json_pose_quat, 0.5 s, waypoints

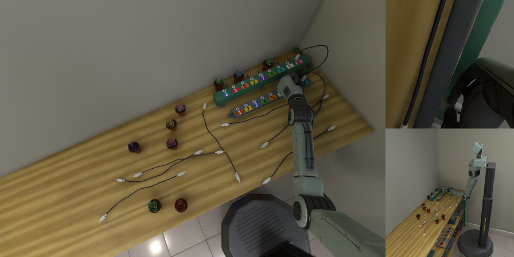R 644 -425 45, 26 -91 -33, 96 28 -2, 0, tips 20 42 129, 24 69 132, 9 54 76, -13 52 68. Base. Camera 347 191 840, 38 -8 -92, -45 -88 -11
{"arm": {"position": [0.644, -0.425, 0.045], "rotation": [0.458, 0.486, 0.656, -0.353], "gripper": 0.000, "thumb": [0.020, 0.042, 0.129], "index": [0.024, 0.069, 0.132], "middle": [0.009, 0.054, 0.076], "ring": [-0.013, 0.052, 0.068]}, "base": [0.000, 0.000, 0.000]}

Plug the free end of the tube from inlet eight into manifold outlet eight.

{"arm": {"position": [0.639, -0.407, 0.061], "rotation": [0.450, 0.489, 0.661, -0.349], "gripper": 0.016, "thumb": [0.022, 0.031, 0.129], "index": [0.023, 0.080, 0.130], "middle": [0.008, 0.054, 0.083], "ring": [-0.013, 0.049, 0.076]}}
